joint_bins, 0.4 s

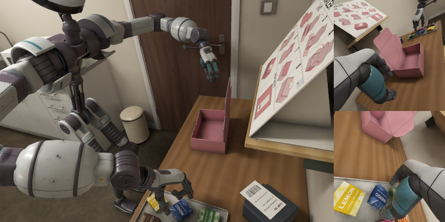R joints 119 69 -122 104 84 -25 -24, 713 -379 909, 25 -17 -95, 57 82 1, 49, tips 22 10 154, 22 105 155, 8 54 93. L joints 84 76 -70 113 100 -37 -25, 657 296 1024, 17 -19 -97, -61 75 -25, 36, tips 21 -30 153, 30 -87 155, 5 -86 154. Torso joints 494. Base. Camera 937 -716 1576, -42 70 -58, 90 40 -16

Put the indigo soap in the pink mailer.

123 126 128 125 126 133 128 105 128 128 128 128 128 128 128 128 128 128 128 128 128 128 128 128 78 128 128 128 128 128 128 128 128 128 128 128 128 128
